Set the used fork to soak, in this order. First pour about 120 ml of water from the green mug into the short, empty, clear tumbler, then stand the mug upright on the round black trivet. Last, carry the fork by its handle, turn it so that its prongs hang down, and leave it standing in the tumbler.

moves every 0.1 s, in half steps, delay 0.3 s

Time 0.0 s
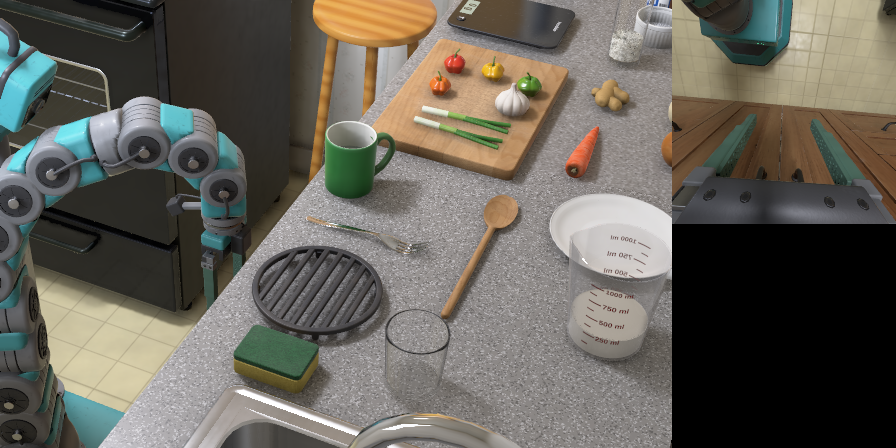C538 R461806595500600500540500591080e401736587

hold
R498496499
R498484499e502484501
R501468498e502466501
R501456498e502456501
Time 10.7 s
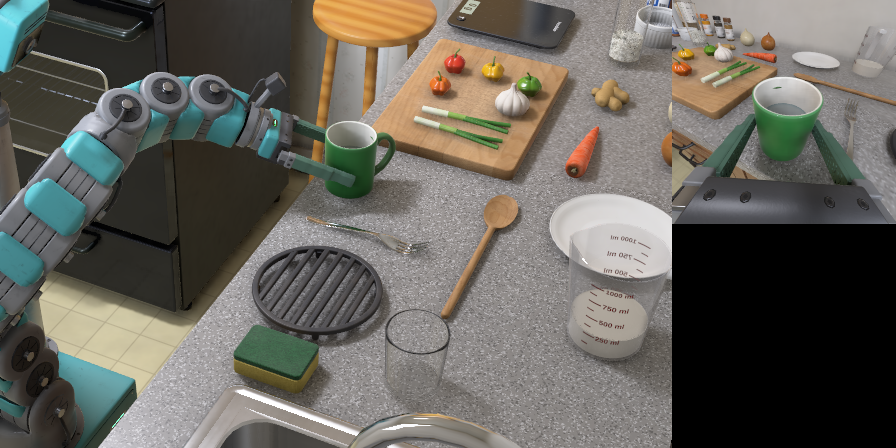C538 R512746604593538499499500400080e413724554

hold
R499498497500500500460
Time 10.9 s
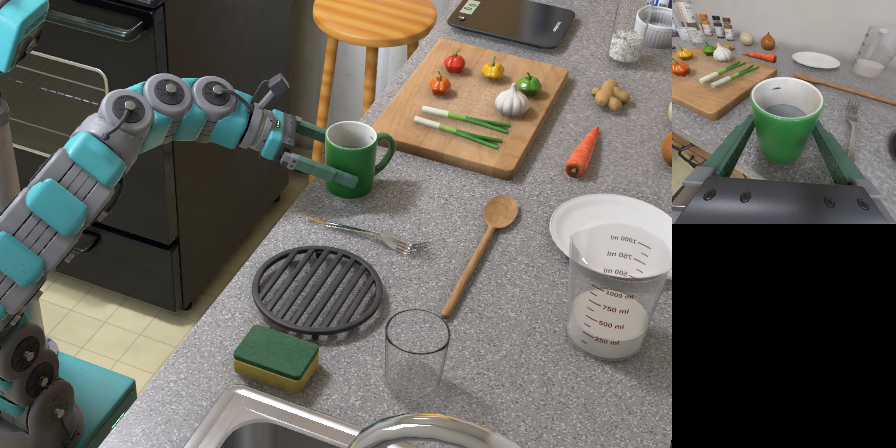C538 R512746604593538499499500400080e413725555

R499498497500500500460
R498500499500500500460
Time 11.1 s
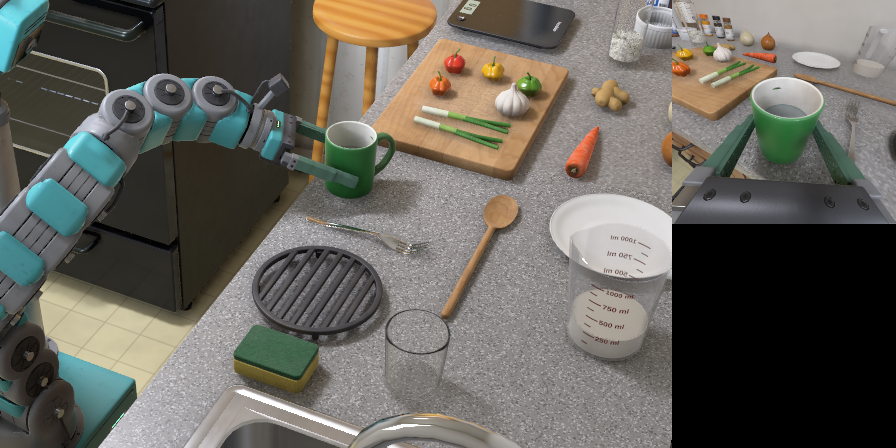C538 R512746604593537499499500400080e413725554

hold
R498498499500500500460
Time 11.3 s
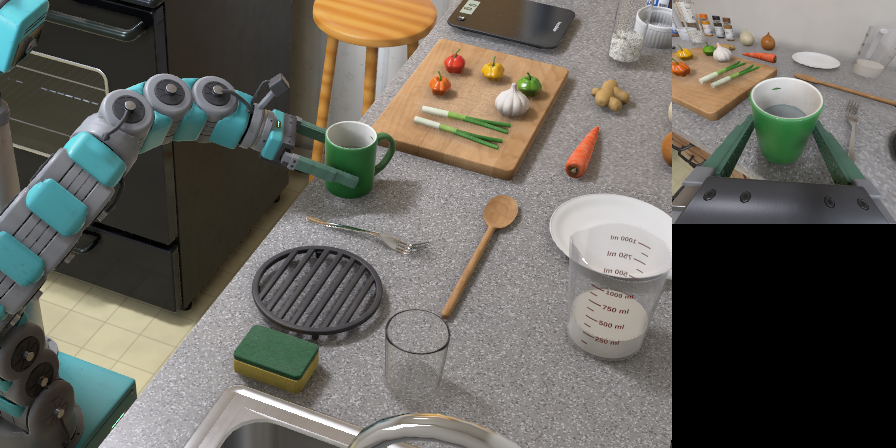C538 R512746604593538499499500400080e413725554

R498498499500500500490
R498496499500500500490
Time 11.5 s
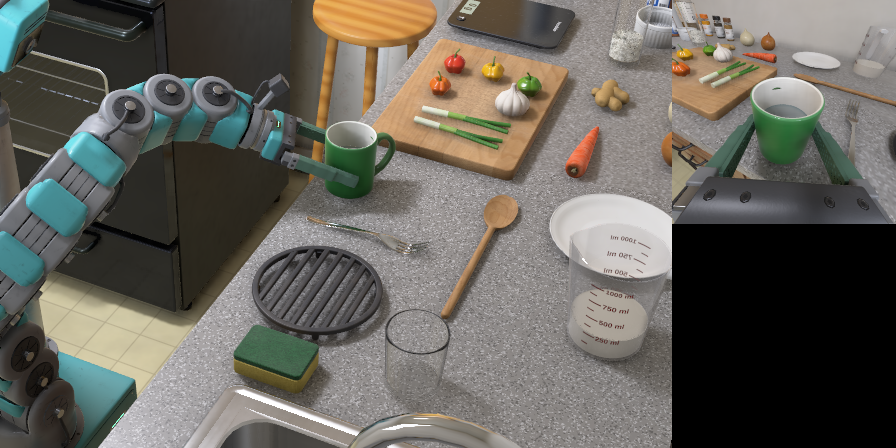C538 R512746604593537499499500400076e413725554

R498488499500500500490
R501478494
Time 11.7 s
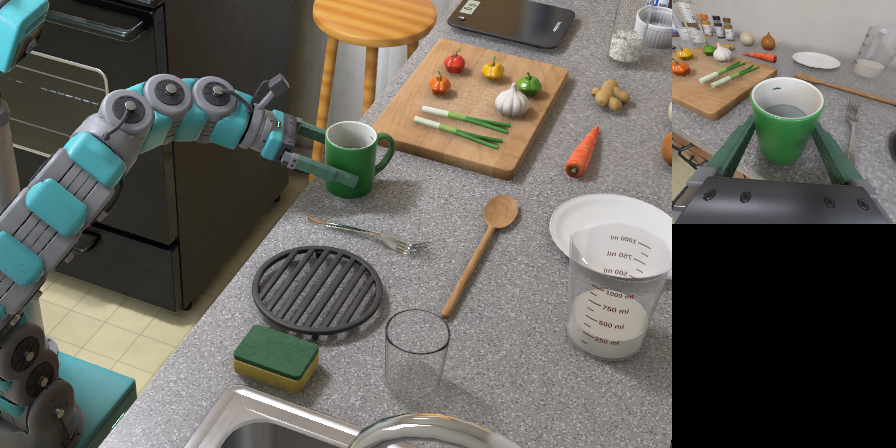C538 R512746604593537499499500400076e413725554

R506468482501502498500e504494493
R511462465504506498500e505496487
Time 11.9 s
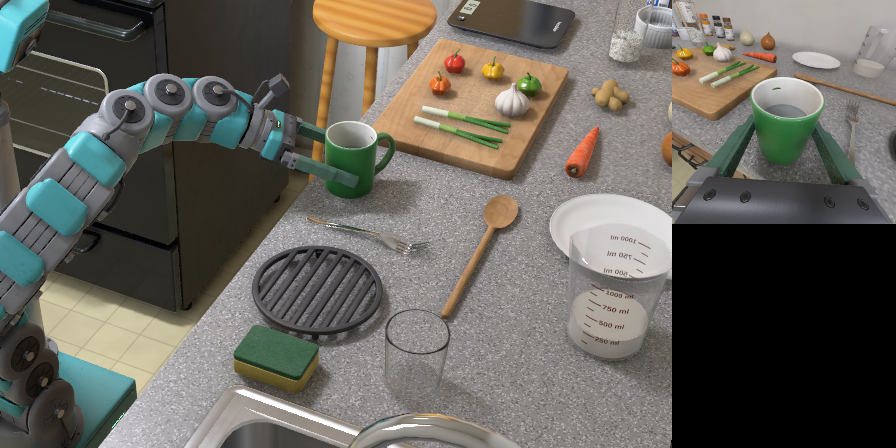C538 R512745604593538499499500400076e413724555

R519460444505510496500e503496483
R529462427507512495500e502500476
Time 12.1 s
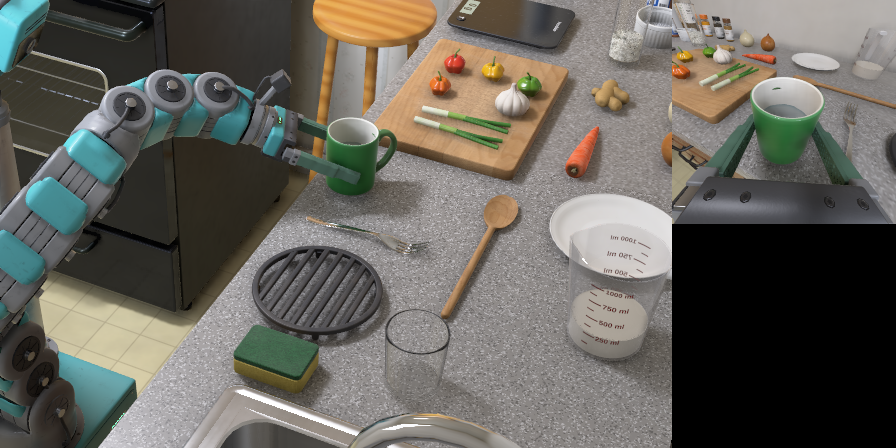C538 R513743604592538499499500400076e413724555

R535468412507514495500e506504471
R538474399507516495500e509508468
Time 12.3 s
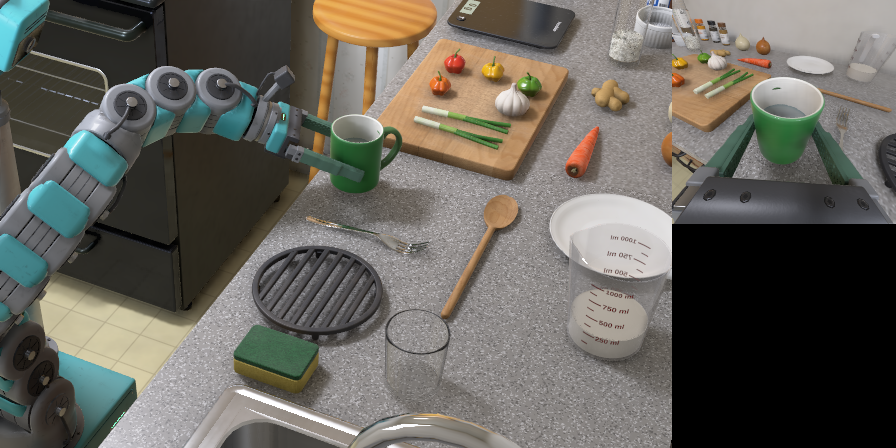C538 R516739597593537496495502400076e414723552

R540478396509518496500
R540482396510518494500
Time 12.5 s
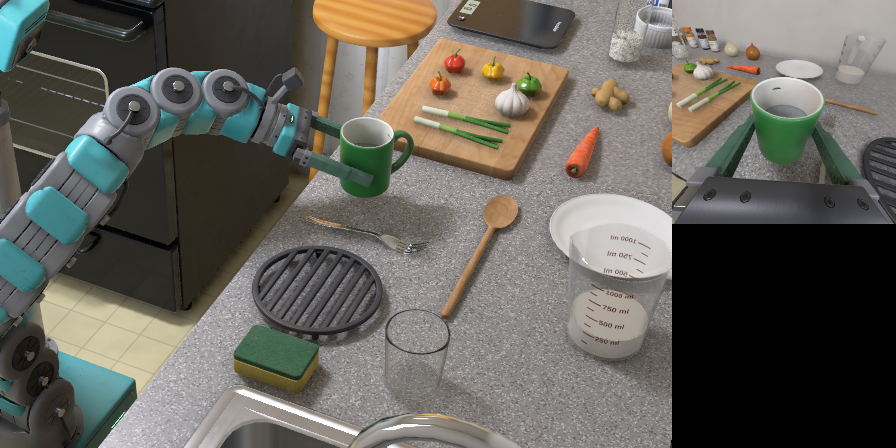C538 R519736591593537494491505400076e415723550

R539484398509516493500
R537486397509516496500e518512473
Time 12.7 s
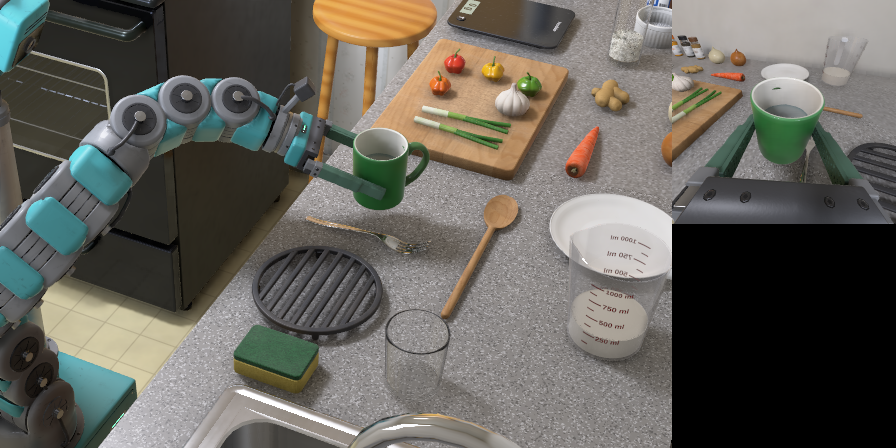C538 R524734579593536489485508401076e416724547

R537488397509518496500e523512476
R538490399509518496500
